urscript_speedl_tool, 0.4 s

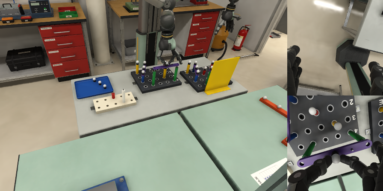R 154 521 908, 11 99 -1, 98 -10 18, 11, tips 0 -14 143, 23 77 145, 0 15 145, -23 78 145. L 621 488 1345, 0 100 0, -85 0 -52, 126, tips 0 76 145, 23 -74 147, 0 -74 147, -23 -74 147. Base. Camera 1540, 3 65 76, 100 -4 0

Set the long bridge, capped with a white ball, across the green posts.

speedl(in_tool([0.001, -0.002, 0.034, 0.00, 0.00, 0.00]), a=5) # right
rq_move(255) # right
set_thumb([0.000, 0.000, 0.000]) # right
set_index([0.000, 0.000, 0.000]) # right
set_middle([0.000, 0.000, 0.000]) # right
set_ring([0.000, 0.000, 0.000]) # right
speedl(in_tool([0.001, -0.001, 0.000, 0.00, 0.00, 0.00]), a=5) # left
rq_move(0) # left
set_thumb([0.000, 0.000, 0.000]) # left
set_index([0.000, 0.000, 0.000]) # left
set_middle([0.000, 0.000, 0.000]) # left
set_ring([0.000, 0.000, 0.000]) # left
set_base([0.000, 0.000, 0.000])
